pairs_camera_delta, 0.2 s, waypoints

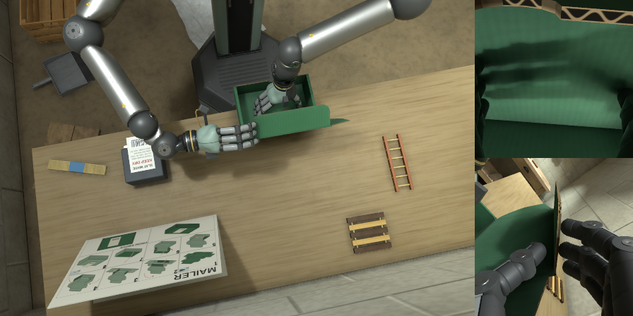R 37 -71 952, 99 -16 4, 9 32 -94, 11, tips 0 -17 145, 23 16 147, 0 12 145, -23 15 147. L 137 -165 1184, 0 39 92, 99 -15 7, 126, tips 0 73 145, 23 -72 147, 0 -74 147, -23 -74 147. Base. Camera 2009, 0 -20 -98

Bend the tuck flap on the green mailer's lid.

R: position x=-31 y=+4 z=-1 rotation rx=-0.4 ry=+0.0 rz=+0.0 grip=+21 thumb thumb_x=+0 thumb_y=-10 thumb_z=+0 index index_x=+0 index_y=+10 index_z=+0 middle middle_x=+0 middle_y=+14 middle_z=+1 ring ring_x=+0 ring_y=+10 ring_z=+0 | L: position x=+2 y=+1 z=+12 rotation rx=+0.0 ry=+0.1 rz=-0.2 grip=-1 thumb thumb_x=+0 thumb_y=+3 thumb_z=-1 index index_x=+0 index_y=-3 index_z=-1 middle middle_x=+0 middle_y=+0 middle_z=+0 ring ring_x=+0 ring_y=+0 ring_z=+0 | base forward=+0 left=+0 turn_left=+0.0
